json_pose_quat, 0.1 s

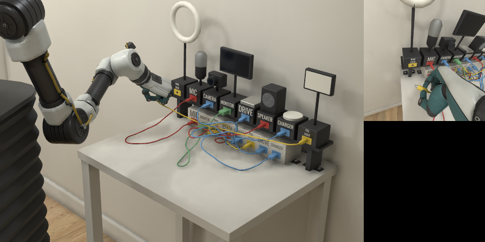R 531 -340 99, 38 18 -91, 44 -90 0, 0, tips 18 35 107, 19 54 109, 7 45 62, -10 43 56, -22 42 51. Base. Camera -1119 -923 809, 87 27 -41, 29 -96 1
{"arm": {"position": [0.531, -0.340, 0.099], "rotation": [0.048, -0.951, -0.219, -0.211], "gripper": 0.000, "thumb": [0.018, 0.035, 0.107], "index": [0.019, 0.054, 0.109], "middle": [0.007, 0.045, 0.062], "ring": [-0.010, 0.043, 0.056], "little": [-0.022, 0.042, 0.051]}, "base": [0.000, 0.000, 0.000]}

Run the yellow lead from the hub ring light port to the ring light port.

{"arm": {"position": [0.535, -0.338, 0.099], "rotation": [0.044, -0.954, -0.206, -0.212], "thumb": [0.021, 0.057, 0.092], "index": [0.025, 0.032, 0.091], "middle": [0.007, 0.045, 0.063], "ring": [-0.010, 0.043, 0.055], "little": [-0.021, 0.042, 0.051]}}
